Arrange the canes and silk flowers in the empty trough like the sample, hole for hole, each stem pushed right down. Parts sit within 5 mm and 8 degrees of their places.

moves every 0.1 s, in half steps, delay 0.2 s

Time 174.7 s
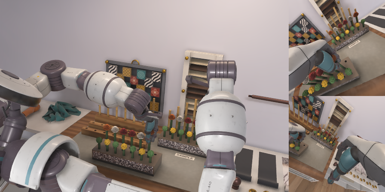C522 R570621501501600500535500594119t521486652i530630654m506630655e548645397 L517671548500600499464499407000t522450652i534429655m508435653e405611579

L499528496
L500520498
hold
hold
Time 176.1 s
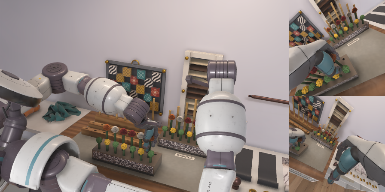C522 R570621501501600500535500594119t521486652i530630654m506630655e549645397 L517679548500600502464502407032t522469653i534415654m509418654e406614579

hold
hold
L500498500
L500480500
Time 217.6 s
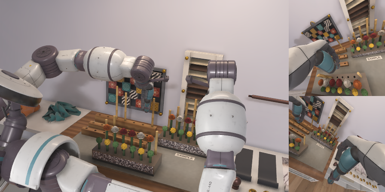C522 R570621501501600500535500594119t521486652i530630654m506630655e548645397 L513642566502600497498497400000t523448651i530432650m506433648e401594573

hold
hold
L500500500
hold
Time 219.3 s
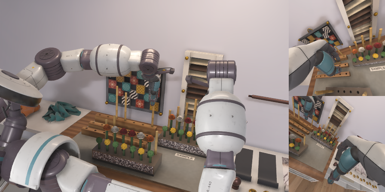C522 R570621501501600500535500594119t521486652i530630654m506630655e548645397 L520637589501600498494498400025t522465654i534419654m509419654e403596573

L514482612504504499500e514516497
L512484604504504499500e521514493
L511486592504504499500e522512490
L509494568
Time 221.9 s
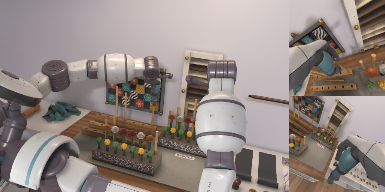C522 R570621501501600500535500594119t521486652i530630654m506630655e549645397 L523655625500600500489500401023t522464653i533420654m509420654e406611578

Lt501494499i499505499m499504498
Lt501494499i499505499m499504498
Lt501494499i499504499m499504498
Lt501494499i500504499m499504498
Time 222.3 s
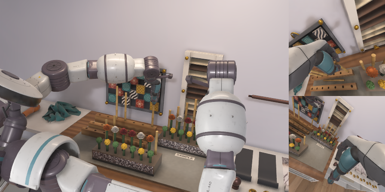C522 R570621501501600500535500594119t521486652i530630654m506630655e549645397 L523655625500600500489500401009t522455652i531426653m507425652e406611578

Lt501494498i500504498m499504498
Lt500493498i500505498m500504498
Lm500504498
Li500504498
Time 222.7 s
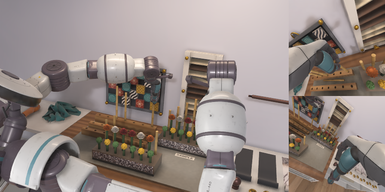C522 R570621501501600500535500594119t521486652i530630654m506630655e549645397 L523655625500600500489500401000t523450651i531430652m506429650e406611578

L500496500
L500482500
L500464500
L500440500
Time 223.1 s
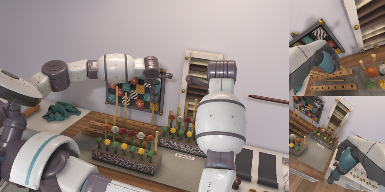C522 R570621501501600500535500594119t521486652i530630654m506630655e549645397 L523655625500600500489500401000t523449651i531432650m506429649e406611578

L500424500e507464478
L500412498e512458472
L496414493e510462475
L478428470500498500500e482458492
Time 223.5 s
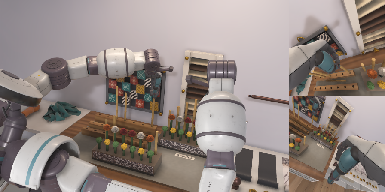C522 R570621501501600500535500594119t521486652i530630654m506630655e548645397 L523644625500600500489500401000t523449651i531432650m506429649e408606575

L457446445500496500500e451454512
L442466426500494500500e432458525
L436484417498492499500e433466527
L435500413496490499500e436472524
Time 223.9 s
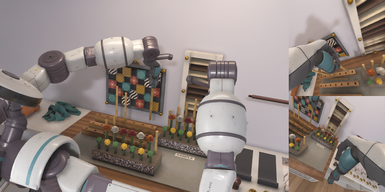C522 R570621501500600500535500594119t521486652i530630654m506630655e548645397 L520629619500600500491501400000t523449651i531433650m506430649e404597573

L437510413496490501500
L437514413496490501500
L437518413494490501500e454488515
L435520413494490501500e458488513
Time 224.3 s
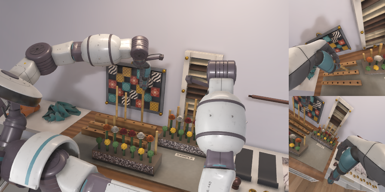C522 R570621501500600500535500594119t521486652i530630654m506630655e548645397 L507627602502600500497500400000t523449651i531433650m506430649e390591578

L437522415494490501500e464492511
L444522423496492501500e469494510
L453522434496494501500
L466520453
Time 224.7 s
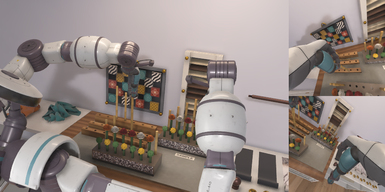C522 R570621501500600500535500594119t521486652i530630654m506630655e548645397 L494631584503600499504498400000t523449651i531433650m506430649e381589581

L478518470
L490512486
hold
hold
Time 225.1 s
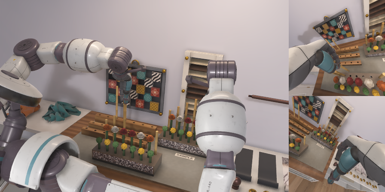C522 R570621501500600500535500594119t521486652i530630654m506630655e548645397 L486635574503600498506498400000t523449651i531433650m506430649e377589583

hold
hold
L497504488
L495508479
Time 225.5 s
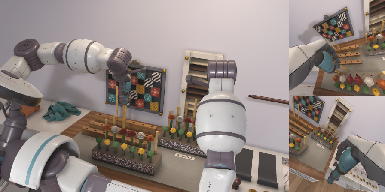C522 R570621501501600500535500594119t521486652i530630654m506630655e548645397 L486636573503600497506497400000t523449651i531433650m506430649e377589583

L494510475
L495510481
L497510486
L498512492
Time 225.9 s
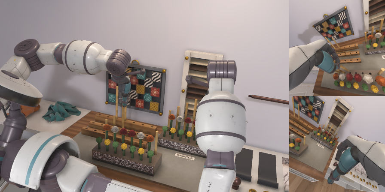C522 R570621501501600500535500594119t521486652i530630654m506630655e548645397 L485637570503600497506497400000t523449651i531433650m506430649e377589583

L500512498
L500514500
L500518500
L500524500e502504501
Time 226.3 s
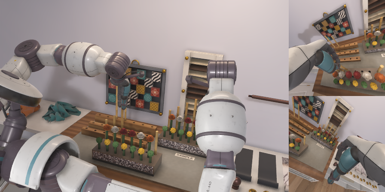C522 R570621501501600500535500594119t521486652i530630654m506630655e548645397 L485639568503600497506497400000t523449651i531433650m506430649e378590583

L501530504498500500500
L502532508496500501500
L500536510494500501500
L500536510
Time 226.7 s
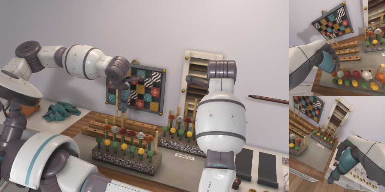C522 R570621501501600500535500594119t521486652i530630654m506630655e548645397 L485644568503600497506497400000t523449651i531433650m506430649e378592584

L500530506
L500520502
hold
L500504500
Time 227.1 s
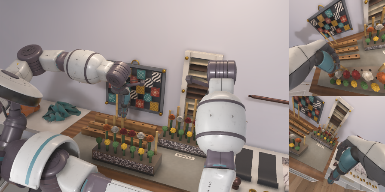C522 R570621501501600500535500594119t521486652i530630654m506630655e548645397 L485651570502600494506494400000t523449651i531433650m506430649e378596586

hold
hold
Lt499502500i500498500m500498500
Lt500501499m501498500
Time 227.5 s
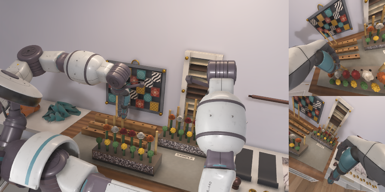C522 R570621501501600500535500594119t521486652i530630654m506630655e548645397 L485652570502600494506494400000t524449651i531433650m506430649e378597587

Lt500501499m501498500
Lt501502499i499498500m501498500
Lt500504500i499498500m500498500
Lt500506501m499498500
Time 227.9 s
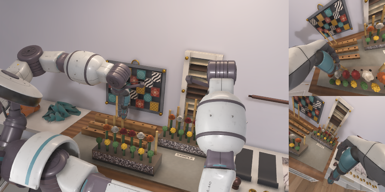C522 R570621501501600500535500594119t521486652i530630654m506630655e548645397 L485652570502600494506494400001t524451651i531431650m506427649e378597587

Lt499504501i500498500m499498500
Lt498502501i500497500m500497500
Lt498502501i500496502m500496502
Lt498502501i500496502m500496502
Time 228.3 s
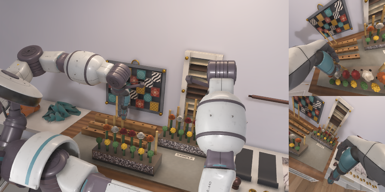C522 R570621501501600500535500594119t521486652i530630654m506630655e548645397 L485652570502600494506494400009t523456651i530429650m506425649e378597587

Lt499503501i500496502m500496502
Lt499503501i500495501
L500496500t500507501i504495503m503498504
L500480500
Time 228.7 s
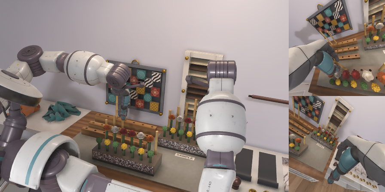C522 R570621501501600500535500594119t521486652i530630654m506630655e548645397 L485652570502600494506494400016t521459652i530424652m506420651e378597587

L501460506e496478491
L500446533e484476494
L499442564500502500500e477480498
L499454595502506500500e469494508
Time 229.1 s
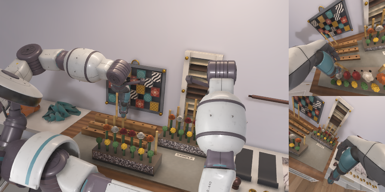C522 R570621501501600500535500594119t521486652i530630654m506630655e548645397 L485647571502600494506494400025t521465653i534419655m509418655e378595586

L499466612502508501500e470504512
L498476618504510501500e472508513
L498480618504510499500e472510513
L498482616506510499500e478510512
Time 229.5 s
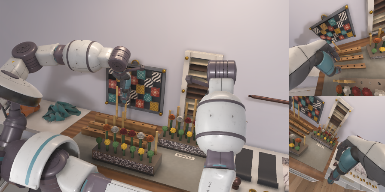C522 R570621501501600500535500594119t521486652i530630654m506630655e548645397 L485638591501600495502495400026t521465653i534419655m509419655e373593587

L498482618506510499500e484510510
L498484618506510500500e490512509
L500488617506510500500e494514508
L500492609506508499500e498514507
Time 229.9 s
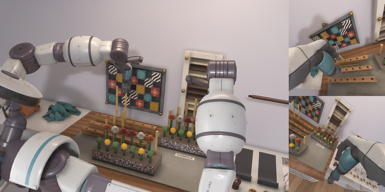C522 R570621501501600500535500594119t521486652i530630654m506630655e548645397 L484634614500600497495497400026t521465653i534419655m509419655e368595589

L499494597504506499500e501516506
L499500572504504499500e501512504
L501504547
L501504522
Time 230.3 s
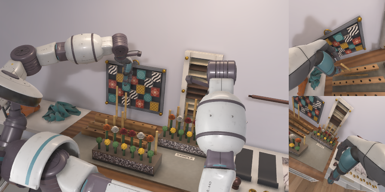C522 R570621501501600500535500594119t521486652i530630654m506630655e548645397 L484632636499600499490499401026t521465653i534419655m509419655e369598590

hold
hold
hold
L500516500
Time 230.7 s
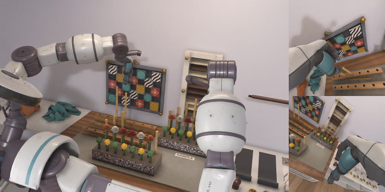C522 R570621501501600500535500594119t521486652i530630654m506630655e548645397 L484632640500600500489500401026t521465653i534419655m509419655e369599591

L500536500
L500562500
L500576500e489532515
L500578500e487532514
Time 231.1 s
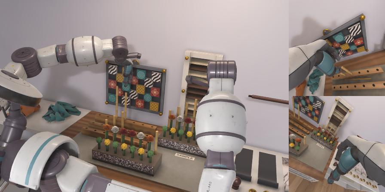C522 R570621501501600500535500594119t521486652i530630654m506630655e548645397 L484637640500600501489501401026t521465653i534419655m509419655e369601591

L500566500e493528512
L500548498e492526510
L500532500500502498500e496514507
L502516500e497506503
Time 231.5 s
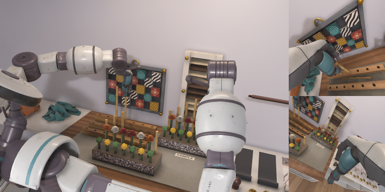C522 R570621501500600500535500594119t521486652i530630654m506630655e548645397 L484652640500600501489501401026t521465653i534419655m509419655e367607594

L500506500500500500500e500500500
hold
hold
Lt500498500i499502500m499502500
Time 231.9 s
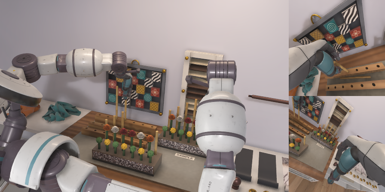C522 R570621501501600500535500594119t521486652i530630654m506630655e548645397 L484655640501600501489501401026t521465653i534419655m509419655e366609595

Lt500494499i498504499m499505498
Lt500494499i498504499
Lt501494499i498504499m499504498
Lt501494499i499504498m499504498
Lt501495499i499505498m499504498
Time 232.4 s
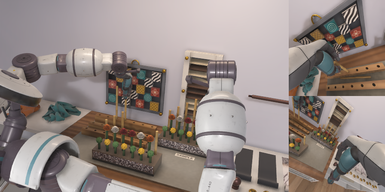C522 R570621501501600500535500594119t521486652i530630654m506630655e548645397 L484654640500600501489501401017t521461653i532422654m508423653e366609595

Lt501495499i499505498m499504498
Lt501495499i499504498m499504498
Li500504499m500504498
Lt500496500i500504499m500504498
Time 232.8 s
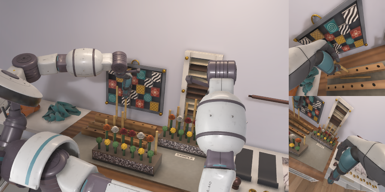C522 R570621501501600500535500594119t521486652i530630654m506630655e548645397 L484654640500600501489501401006t522455652i531428652m507427651e366609595

Li500504498m500504498
Lt499497500i499504498m500504498
hold
Li500501500
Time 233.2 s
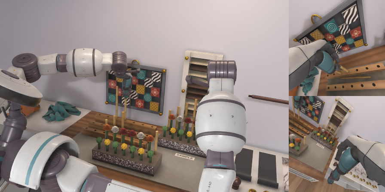C522 R570621501501600500535500594119t521486652i530630654m506630655e548645397 L484654640500600501489501401001t523452652i531432650m506430650e366609595

Lm500502499
L500490500
L500472500
L500446500
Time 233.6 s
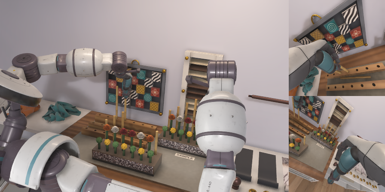C522 R570621501501600500535500594119t521486652i530630654m506630655e548645397 L484654640500600500489501401000t523452652i530433650m506431649e366609595

L502426500
L501414498e510458481
L501410496e511454479
L508420473
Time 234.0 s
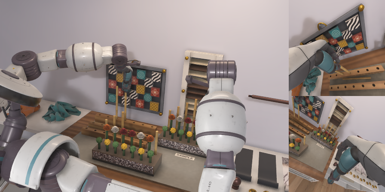C522 R570621501501600500535500594119t521486652i530630654m506630655e548645397 L484643640501600500489500401000t523452652i531433650m506431649e367606594

L518440438500496500500
L529464408500494500500
L532482397500494500500e526474479
L532496395498494500500e528476479
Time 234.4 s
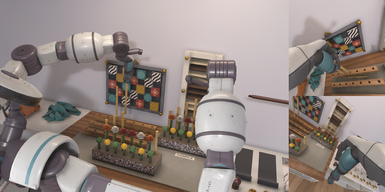C522 R570621501501600500535500594119t521486652i530630654m506630655e548645397 L486628632501600500491500400000t523452652i531433650m506431649e370597589

L532502395498492500500e533478477
L530506396496490499500e538484478
L531508393496490499500e540488478
L532510395498492500500e542492477
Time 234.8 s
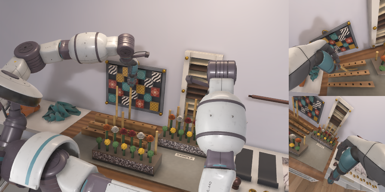C522 R570621501501600500535500594119t521486652i530630654m506630655e548645397 L493627611501600500496500400000t523452652i531433650m506431649e376592585

L534512395498492500500e547490474
L532516395498492500500e549494473
L530518396496492501500e549494471
L527520403496494501500e543482465
